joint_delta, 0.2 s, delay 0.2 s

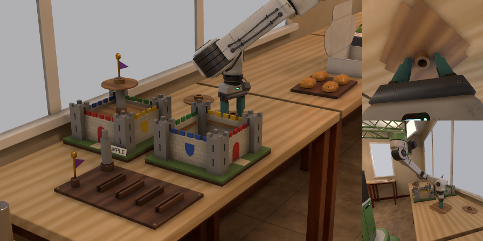R joints -45 55 107 99 -52 -81 -46, 683 -121 21, 0 0 -100, 29 96 0, 61. Torso joints 560. Base. Camera -371 1609 771, 56 -75 -35, -81 -59 -2

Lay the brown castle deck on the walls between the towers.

R502500499498498498501467 B500500500
